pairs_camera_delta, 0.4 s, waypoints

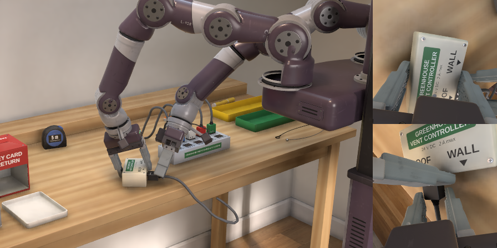R -71 132 1689, -36 92 -18, -2 18 98, 30. L -142 121 1707, 26 82 50, 96 -25 -10, 70. Camera 715, 3 -94 -33

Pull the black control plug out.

R: position x=+8 y=+3 z=+4 rotation rx=-0.1 ry=-3.8 rz=-1.0 grip=-30 | L: position x=-6 y=+5 z=+1 rotation rx=+0.1 ry=+0.4 rz=+0.9 grip=-9
